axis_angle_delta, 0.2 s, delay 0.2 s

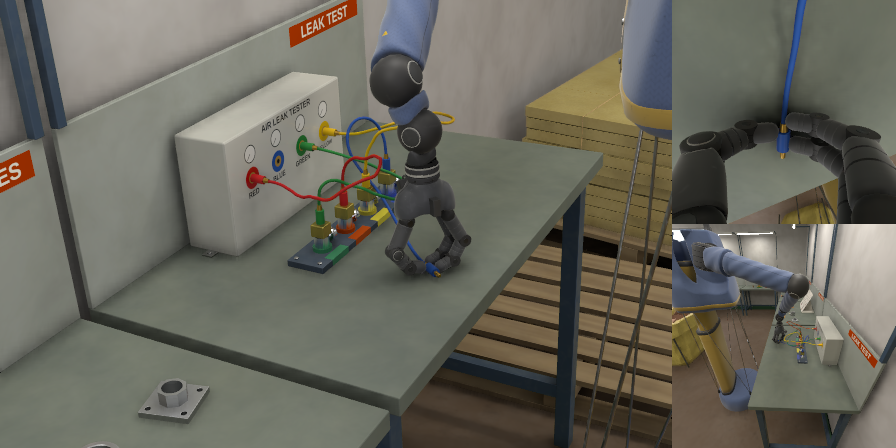R 494 -121 3, -5 4 -100, -76 -65 1, 9, tips 0 -18 158, 15 11 160, -15 16 160. Base. Camera 141 1365 852, 30 -85 -44, -95 -30 -7

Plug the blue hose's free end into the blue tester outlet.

position: 0.0 0.0 0.0; rotation: 0.86 0.22 0.45 0.1; gripper: 0.0; thumb: 0.0 1.2 -0.7; index: 0.0 -1.0 -0.5; middle: 0.0 -1.0 -0.4
base: 0.0 0.0 0.0
